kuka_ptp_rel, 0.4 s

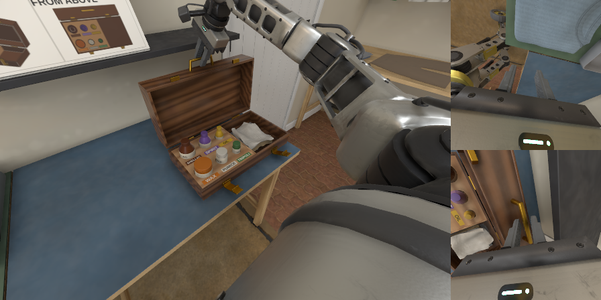R joints 88 51 -63 66 -104 80 -79, 628 -387 306, 53 8 -85, 85 -1 53, 22. L joints 116 102 -110 122 107 -90 -68, 288 366 191, -1 -34 -94, 100 0 -1, 39. Torso joints 424. Base. Head -40 45. Camera 102 -52 499, 54 -45 -71, -64 -77 0

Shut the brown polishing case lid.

R: PTP_REL {A1 -0.14, A2 0.22, A3 0.20, A4 0.16, A5 0.25, A6 -0.29, A7 0.04}
R: GRIP(15.7)
